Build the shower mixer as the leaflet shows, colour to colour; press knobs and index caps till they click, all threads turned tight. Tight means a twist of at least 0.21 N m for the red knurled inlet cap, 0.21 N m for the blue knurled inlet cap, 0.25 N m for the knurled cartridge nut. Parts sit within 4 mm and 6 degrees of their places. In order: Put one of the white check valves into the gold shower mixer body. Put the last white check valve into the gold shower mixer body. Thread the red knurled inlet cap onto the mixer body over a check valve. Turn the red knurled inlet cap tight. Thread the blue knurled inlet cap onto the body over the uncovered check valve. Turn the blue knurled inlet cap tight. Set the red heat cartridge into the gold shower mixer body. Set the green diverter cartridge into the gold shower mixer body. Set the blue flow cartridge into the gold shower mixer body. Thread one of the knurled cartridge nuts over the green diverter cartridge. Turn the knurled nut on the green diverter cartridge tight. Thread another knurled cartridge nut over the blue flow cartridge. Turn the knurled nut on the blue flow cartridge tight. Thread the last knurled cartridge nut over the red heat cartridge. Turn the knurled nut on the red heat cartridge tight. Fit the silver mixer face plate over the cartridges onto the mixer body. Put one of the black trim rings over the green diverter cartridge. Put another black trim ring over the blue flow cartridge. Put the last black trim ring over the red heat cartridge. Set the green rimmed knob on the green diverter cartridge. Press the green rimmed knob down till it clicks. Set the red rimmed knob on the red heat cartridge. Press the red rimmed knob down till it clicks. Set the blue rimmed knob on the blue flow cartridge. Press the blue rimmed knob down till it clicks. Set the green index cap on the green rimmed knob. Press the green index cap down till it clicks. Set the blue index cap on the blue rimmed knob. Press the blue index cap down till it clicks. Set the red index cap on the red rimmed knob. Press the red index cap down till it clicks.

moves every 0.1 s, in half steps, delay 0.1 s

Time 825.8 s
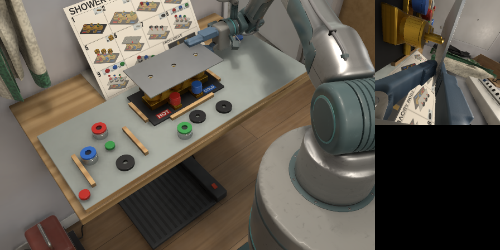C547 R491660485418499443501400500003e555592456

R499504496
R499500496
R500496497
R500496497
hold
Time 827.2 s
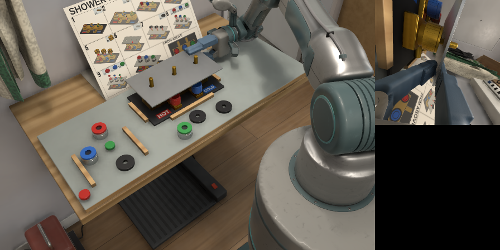C547 R491668485418502443499400499003e555598456

hold
hold
R500496497500500500510
hold
hold
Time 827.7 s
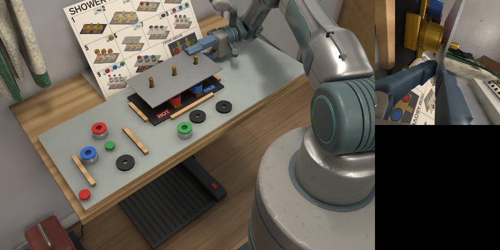C547 R491668485418502443499400498006e554598456

hold
hold
hold
R511498503
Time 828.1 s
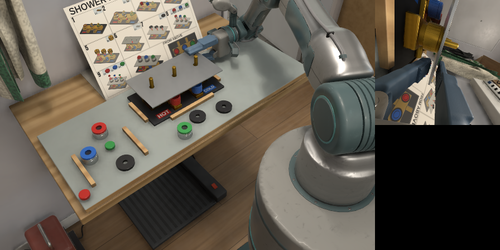C547 R491668485418502443499400499016e554598456

R525498515
R546496528
R555490534501502496500
R552466525502510473500
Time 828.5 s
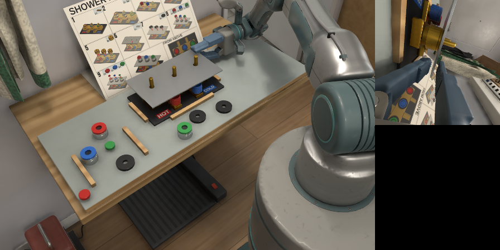C547 R499667491417503444498400499016e560601457

R539442506500516448540
R526444469498516432540
R514472437499514426540
R509494420503512425540
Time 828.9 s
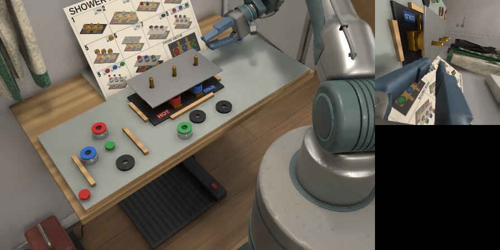C547 R505659488419531451463407501024e563578453

R510500418511510425500
R513504421521506427500
R513504421530502430500
R513506415538500433500
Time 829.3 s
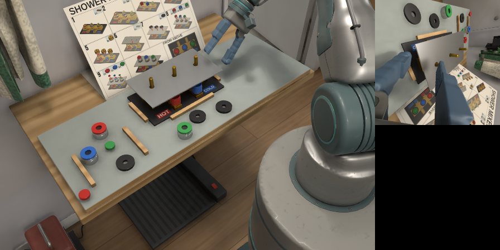C547 R508660472442572462422437498057e557547436

R514508411545498440500
R513514407549494450500
R513526407547490460500
R509548417537488470500
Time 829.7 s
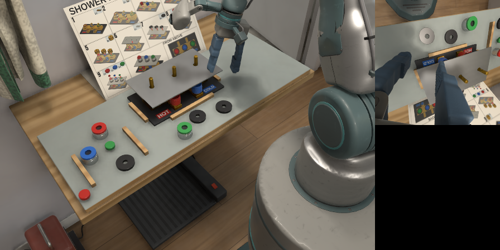C547 R511664452480598492404479480057e546523406

R505568431523488478500
R504572455506490486500
R503562475494496491500
R504540490492500497500
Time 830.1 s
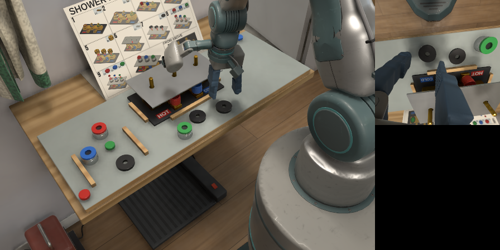C547 R512676442491600501404492472057e539525406

R503520494496500499500
R503506497
R500500497
hold
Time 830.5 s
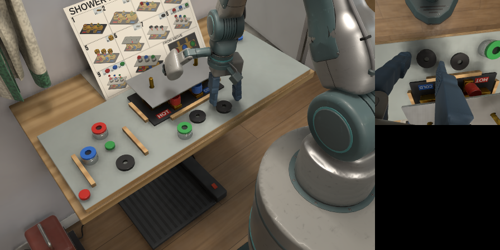C547 R512681441492600498404492473057e537529410

hold
hold
hold
R503498500
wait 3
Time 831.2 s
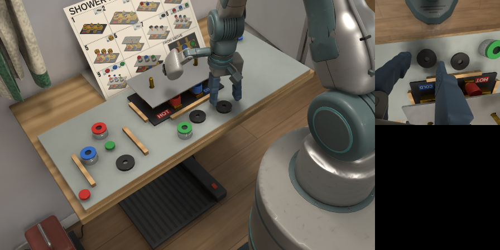C547 R512681441492600498404492473057e537529410

R500510497
R501522496
R501528496
R500526497
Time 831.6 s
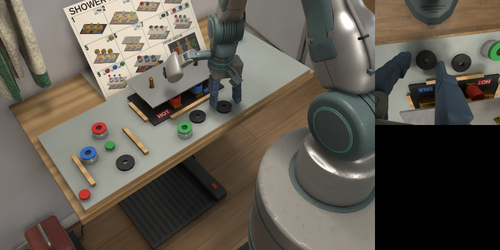C547 R512684441492600498404492473057e536531412

R501518499
R504510499
R506502500500500500500
hold
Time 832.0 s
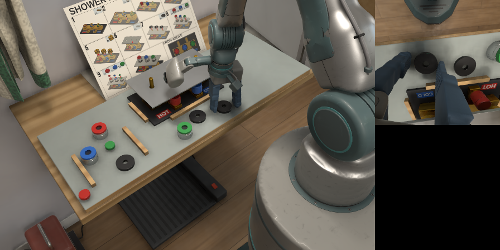C547 R513687441492600498404492473057e534534415

hold
R500498497500500500481
hold
hold
hold
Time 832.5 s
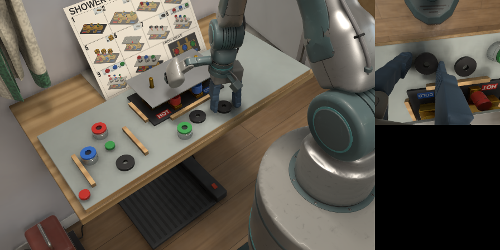C547 R513688441492600497404492473047e534534415

hold
hold
R501482499
R499462501500502500500
R493432513500512500500
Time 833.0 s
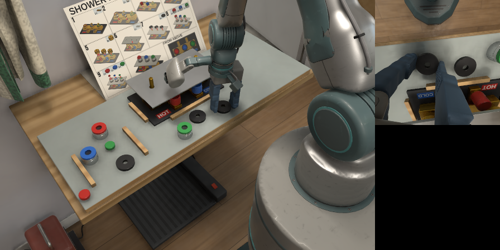C547 R513687441493600497404492473045e534533415

R485414525500524500500
R474410548500544500500
R462420567500560500500
R455434583500574500500
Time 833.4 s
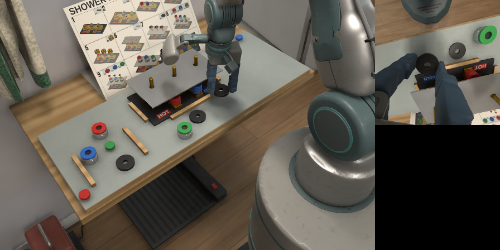C547 R510671446492600499401492489045e539525406

R455442588501582501500
R456448593501586501500
R457454591501586501500
R463474583503578500500
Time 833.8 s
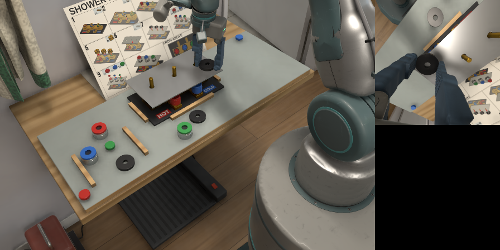C547 R500658467493600503414493550045e538527408

R472494563503562500500
R485508537503536500500
R494512514503516500500
R500510500
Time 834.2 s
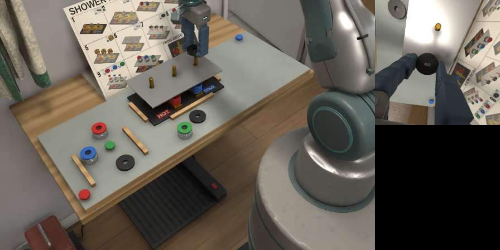C547 R494657478496600506437493577045e535531412

R500504497
R500502497
hold
hold
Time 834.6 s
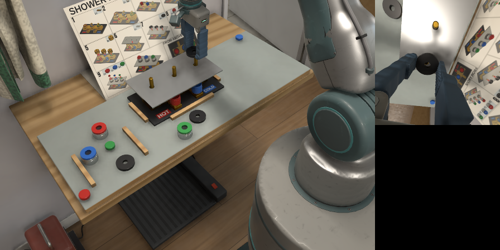C547 R494659478496600507439492579045e534532413

hold
R506500497
R510506496
R507510496
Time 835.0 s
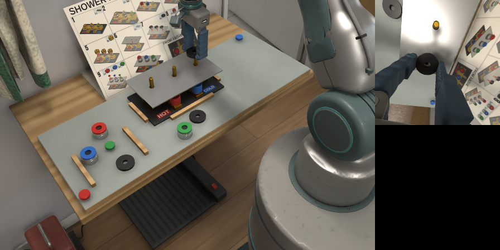C547 R495660478496600507439492578045e534532413

R504512496
R500514497
R500520497
R500528497
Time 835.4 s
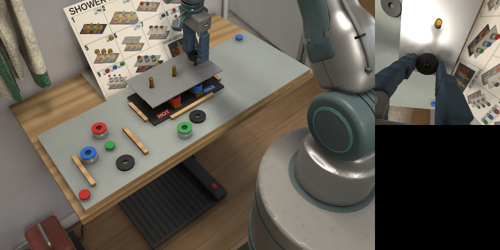C547 R495663478496600507439492578045e534533414

R501532499
R501528499
R501516499
R500506497
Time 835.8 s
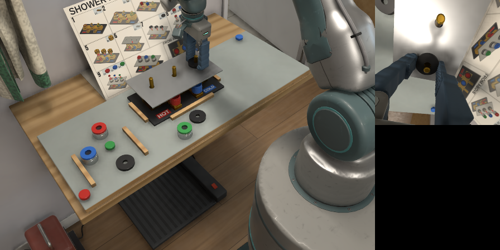C547 R495669478496600507438492578045e532536417

R500500497
hold
hold
R500498497500500500511
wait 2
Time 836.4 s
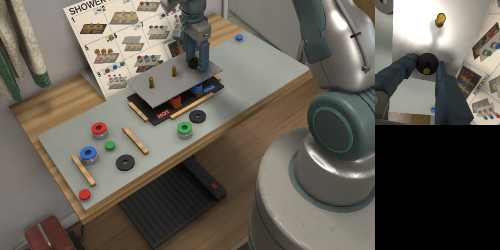C547 R495670478496600507438492578048e532536417

R501498499
hold
R500498500
R499498501
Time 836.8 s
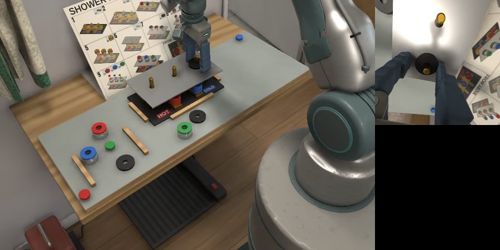C547 R495670478496600507438492578056e532536417

hold
hold
hold
R500484497
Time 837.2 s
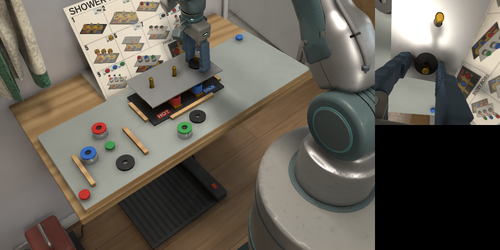C547 R495670478496600506438492578056e532536417

R500468494500498500500
R498446480500486500500
R495438460500470500500
R491452431500446500500
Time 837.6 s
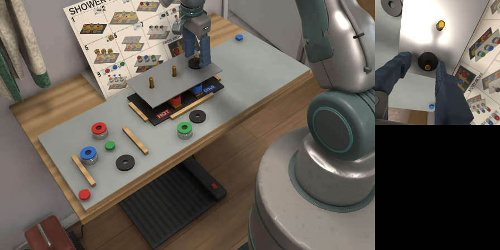C547 R494661475495600506431492572056e534531412

R490480406500428500500
R491504392500418500500
R492518391497418500500
R495528391497420500500
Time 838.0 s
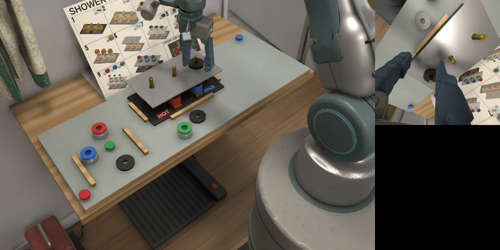C547 R493659457493600504406492533056e535525404

R498536397497424500500
R500548402497428500500
R503560414497436500500
R503566439499454501500
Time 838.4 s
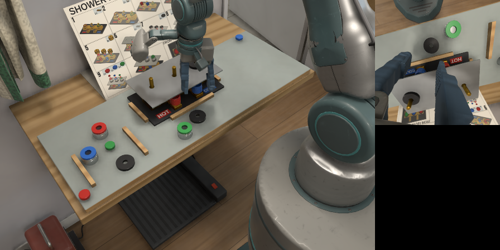C547 R493668437493600499402492481056e533524399

R502562465500474500500
R503544486500490500500
R503524494
R503508497
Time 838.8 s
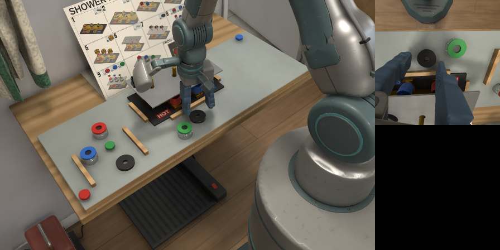C547 R493680431493600497407492464056e525529403

R501502499
R501500499
hold
hold
hold
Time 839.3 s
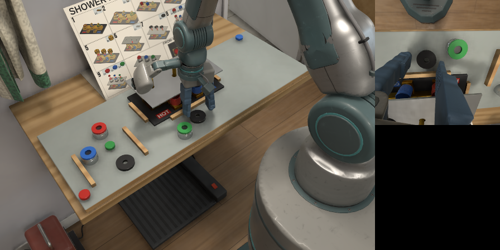C547 R493680431493600497407492464056e525530403

R500510500
R499522499
R499530499
R500526500
R503520500
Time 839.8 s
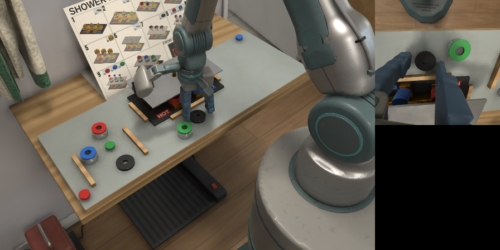C547 R493685430493600497407492464056e522534406

R504510501
hold
hold
hold
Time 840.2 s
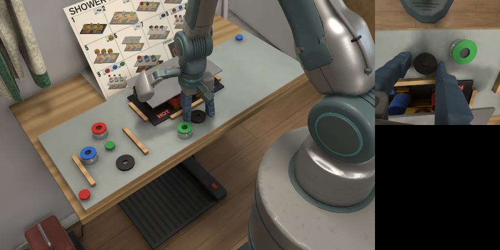C547 R493688431493600497407492464056e521535407

R501498499500500500482
hold
hold
hold
hold
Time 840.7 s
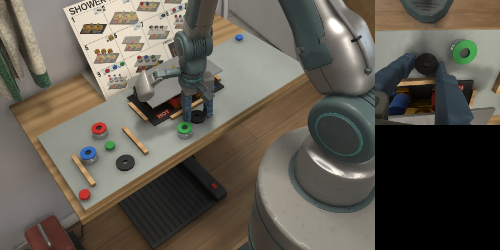C547 R493688431493600497407492464048e521535407

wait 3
R503482500
R503462500
R499430504500506500500
R493406515500518500500
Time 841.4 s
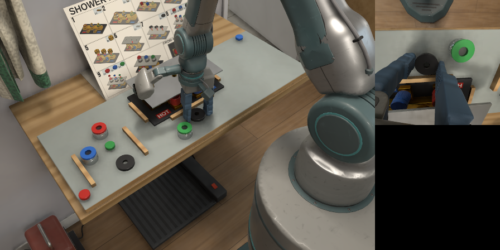C547 R493683431493600497407492465048e525530403

R481398535500538500500
R474406556500558500500
R465422576500578500500
R460436588500590500500
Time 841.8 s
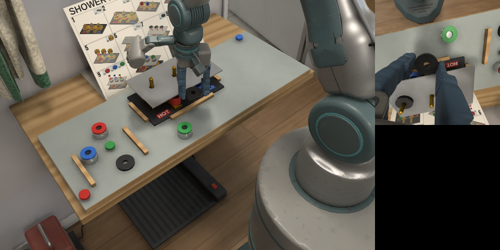C547 R490666437492600499401492488048e531524397

R460450594501600501500
R464462596501604501500
R472488583503592500500
R479512565503570500500
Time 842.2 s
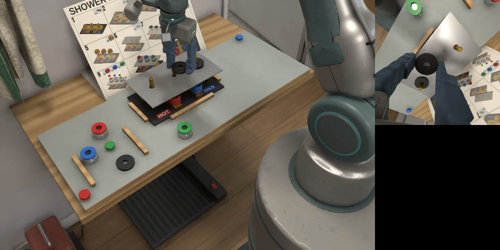C547 R481655456494600503416493553048e531526401

R488524534503540500500
R497520511
R501512499
hold
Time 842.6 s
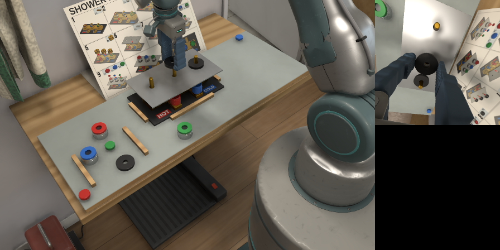C547 R478659465496600506438493578048e527531406

hold
hold
R501498499
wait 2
R503500500
R506504500
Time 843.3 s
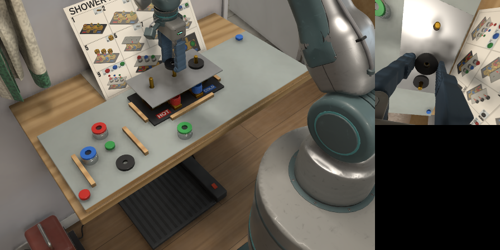C547 R478660465496600506438492578048e526531407

R504508501
R503510500
R501514499
R501520499
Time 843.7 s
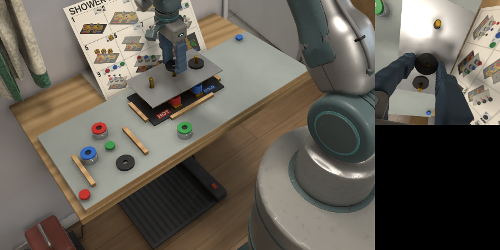C547 R479662466496600506438493578048e526532408

R501528499
R501532499
R501528499
R501516499
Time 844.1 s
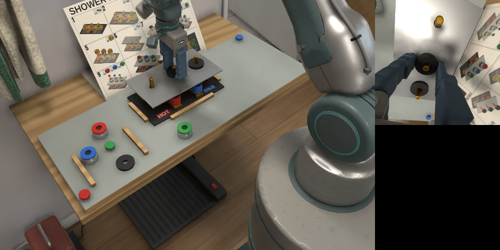C547 R479668466496600506438493578048e524535410

R501504499
R501500499
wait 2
R501498499501502501510
R501498499501502501509
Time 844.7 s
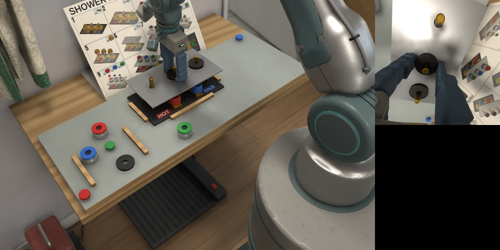C547 R479670466496600506438493578048e523536411

hold
hold
R500498500
R499498501
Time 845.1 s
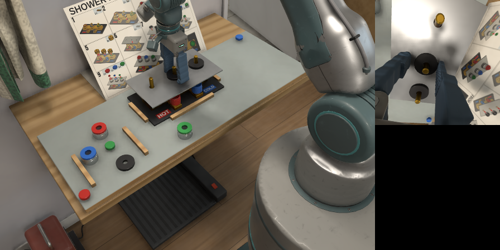C547 R479670466496600506438492578058e523536411

hold
hold
hold
R501482499
R499464496500498500500
